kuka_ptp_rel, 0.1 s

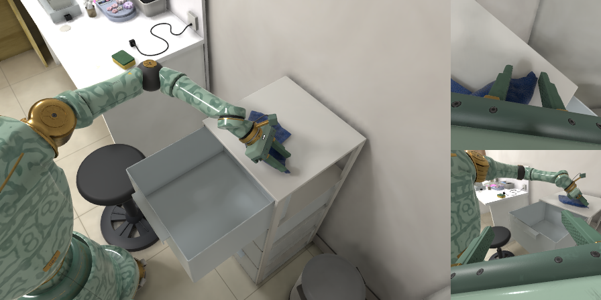R joints 59 34 -35 102 -74 87 -96, 449 -51 1057, -34 94 -8, 91 35 22, 110. L joints 67 75 -59 92 -134 44 19, 642 507 919, 79 6 -61, 7 -100 -1, 43. Torso joints 235. Camera 716 -85 1738, -24 55 -80, 91 41 0

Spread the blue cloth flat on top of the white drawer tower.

L: PTP_REL {A1 1.22, A2 0.72, A3 0.60, A4 1.03, A5 -0.94, A6 3.19, A7 0.43}
L: GRIP(46.2)
